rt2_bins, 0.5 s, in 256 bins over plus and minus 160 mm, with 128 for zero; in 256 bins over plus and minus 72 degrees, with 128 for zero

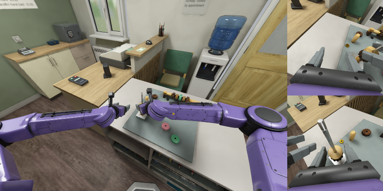R 547 42 138, 68 41 -61, 52 -86 -1, 56. L 538 164 127, 81 -15 -57, -17 -98 0, 67. Base. Camera 133 5 605, 73 5 -68, 6 -100 0

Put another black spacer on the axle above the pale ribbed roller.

0 99 106 136 128 128 124 103 128 128 128 128 128 128 74 128 128 128
